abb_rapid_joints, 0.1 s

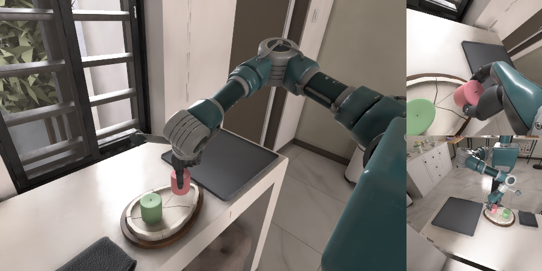R joints 105 12 -109 109 -105 99 -40, 481 20 100, 0 0 -100, 71 -70 0, 47, tips 15 14 124, 24 76 126, 6 76 125, -10 43 56, -22 42 51. Torso joints 617. Base. Camera 109 356 514, 58 -65 -49, -72 -69 6
MoveAbsJ [105.1,12.4,-109.1,109.1,-105.1,98.8,-40.4], vmax, fine, tool0;
g_MoveTo 46.7;
Set_thumb [14.9,14.3,124.4];
Set_index [24.1,75.9,125.5];
Set_middle [5.9,76.0,125.1];
Set_ring [-10.0,43.1,55.9];
Set_little [-21.7,41.7,51.3];
Set_torso [617.0];
Set_base [0.0,0.0,0.0];

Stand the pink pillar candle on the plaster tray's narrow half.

MoveAbsJ [104.3,12.4,-109.8,109.1,-106.1,98.3,-40.1], vmax, fine, tool0;
g_MoveTo 31.7;
Set_thumb [16.0,29.6,122.5];
Set_index [23.3,67.0,124.4];
Set_middle [5.8,69.8,123.4];
Set_ring [-10.1,43.4,55.6];
Set_little [-20.9,41.6,50.9];
Set_base [-0.1,-0.2,0.0];
